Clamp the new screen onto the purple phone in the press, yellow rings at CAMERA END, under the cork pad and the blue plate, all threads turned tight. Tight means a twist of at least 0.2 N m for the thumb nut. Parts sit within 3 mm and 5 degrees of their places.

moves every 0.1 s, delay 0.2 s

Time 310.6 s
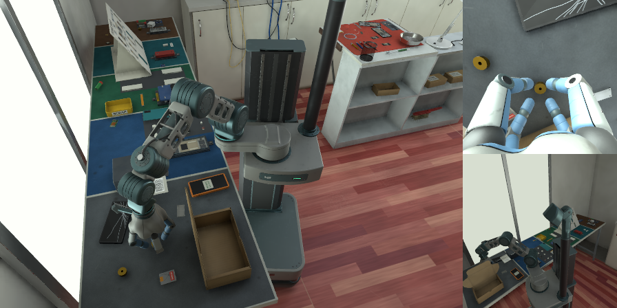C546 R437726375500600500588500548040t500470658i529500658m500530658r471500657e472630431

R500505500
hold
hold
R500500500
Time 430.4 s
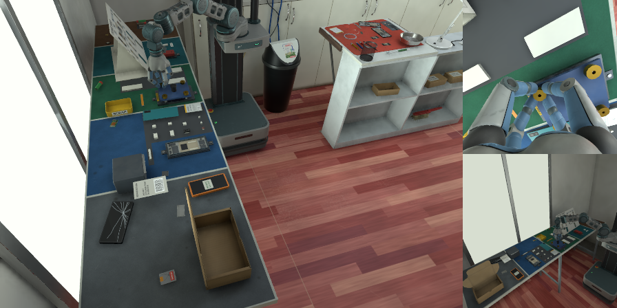C546 R412721591500600500547500412018t500481656i518500657m500519657r481500657e457643646

R500501501500563500500i470504481r530504482
R500500501500562499500i470504481r530504481
R500500501500562499500i470504481r530504481
R500501501500563500500i470504480r529504481e504508496
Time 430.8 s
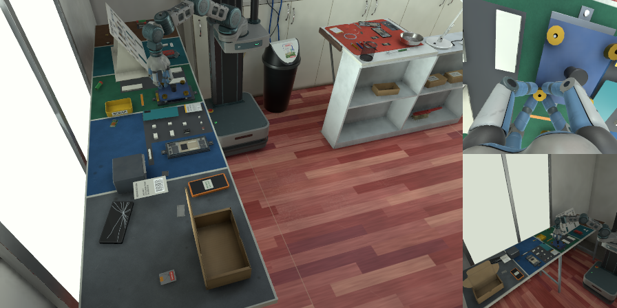C546 R412721591500600500461500408018t500481656i518500657m500519657r481500657e458644645

R500500501500563500500i470504480r529504481
R500500501500563500500i470504481r529504482
R500500501500562499500i470504481r529504482
R500500501500562500500i470504481r529505482
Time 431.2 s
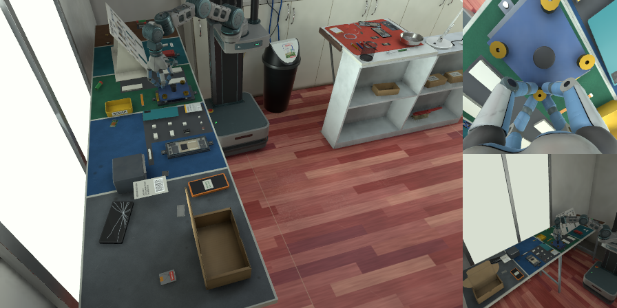C546 R412721591500600500404500473018t500481656i518500657m500519657r481500657e460647644

R501500501500562500500i470504481m501469480r529505482
R501500500500563500500i470505480m501470480r529505481
R501500500500563500500i470505481m501470481r529505482
R501500500500562500500i470505481m501470481r529505482
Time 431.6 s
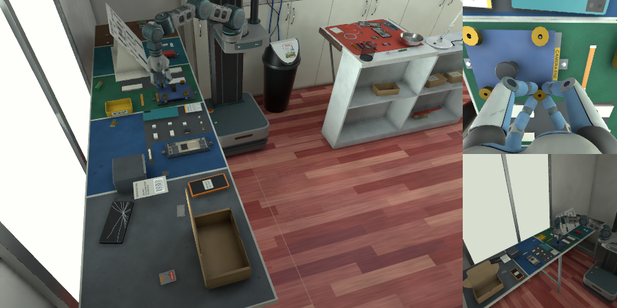C546 R412721591500600500419500558018t500481656i519500657m500519657r481500657e460648644

R501500500500562500500t500519489i470505481m501470480r529505482
R501500500500562500500i470505480m501469480r529505482
R501500500500559500500i470505481m501469480r529505482
R501500500500538500500i470505481r529505482
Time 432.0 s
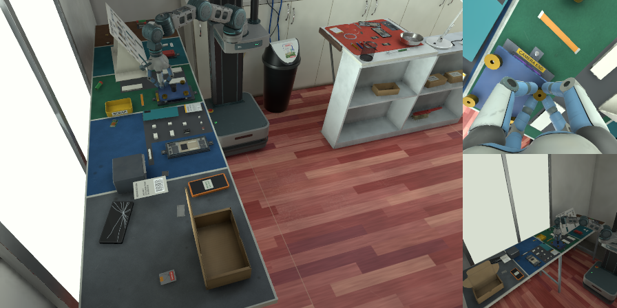C546 R412721591500600500495500600018t500481656i519500657m500519657r481500657e461650643

Ri470505481m501469480r529505482
R500500500500502500500i470505481r529505482
Ri470505481r529505482
Ri470505481m501469480r529505482
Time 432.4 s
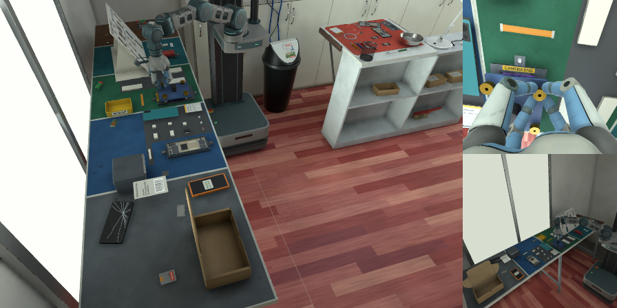C546 R412721591500600500539500592018t500481656i518500657m500518657r481500657e461651643

R501500500500499500500t500510495i484503491m500483491r515503492
R501500500500497500500t500499500i501500500m500499500r500500501
R501500500500484500500t500498500i502500500m500502500r498500500
R500500500500461500500t500496500i504500500m500504500r496500500e500500500
R500501500500445500500m500504499r496500499
R500500500500439500500
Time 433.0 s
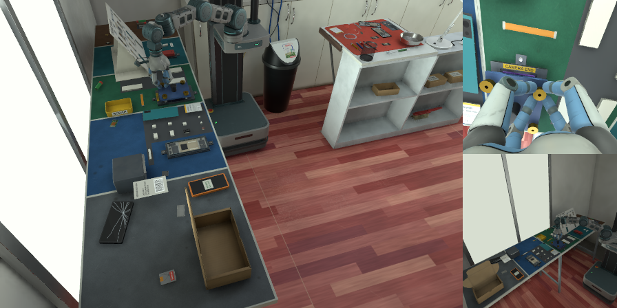C546 R412721591500600500530500595022t500479656i521500658m500520657r479500658e461651643

R500499500499438500500t500501500
R499500500499437500500t500501500i502500500m500502500r498500500
R499500500500438500500t500500501
R500500500500438500500t500498501i502500500m500502501e498500500
